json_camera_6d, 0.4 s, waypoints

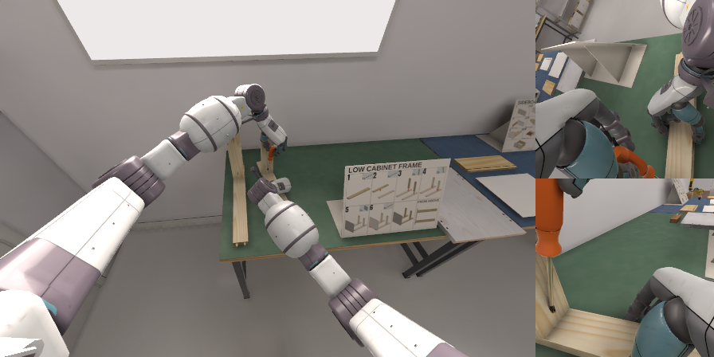R 39 50 954, -19 22 96, 94 -24 24, 34, tips 22 20 153, 22 94 155, 9 55 79. L 18 -129 842, -6 37 93, -90 -43 11, 11, tips 25 -42 153, 33 -78 155, 8 -70 153. Base. Head 2 46. Camera 1539, 0 -70 -72
{"right": {"position": [0.039, 0.050, 0.954], "rotation": [-0.285, -0.946, 0.156, 0.939, -0.242, 0.243], "gripper": 0.034, "thumb": [0.022, 0.020, 0.153], "index": [0.022, 0.094, 0.155], "middle": [0.009, 0.055, 0.079]}, "left": {"position": [0.018, -0.129, 0.842], "rotation": [-0.435, 0.825, -0.360, -0.898, -0.426, 0.108], "gripper": 0.011, "thumb": [0.025, -0.042, 0.153], "index": [0.033, -0.078, 0.155], "middle": [0.008, -0.070, 0.153]}, "base": [0.000, 0.000, 0.000], "head": [0.036, 0.802]}

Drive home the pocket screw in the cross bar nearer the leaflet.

{"right": {"position": [0.038, 0.050, 0.955], "rotation": [-0.284, -0.946, 0.159, 0.939, -0.241, 0.245], "gripper": 0.019, "thumb": [0.023, 0.049, 0.147], "index": [0.026, 0.065, 0.147], "middle": [0.009, 0.055, 0.080]}, "left": {"position": [0.020, -0.126, 0.850], "rotation": [-0.899, 0.379, -0.218, -0.435, -0.826, 0.358], "gripper": 0.000, "thumb": [0.026, -0.070, 0.143], "index": [0.030, -0.054, 0.146], "middle": [0.009, -0.065, 0.151]}, "base": [0.000, 0.000, 0.000], "head": [0.037, 0.802]}
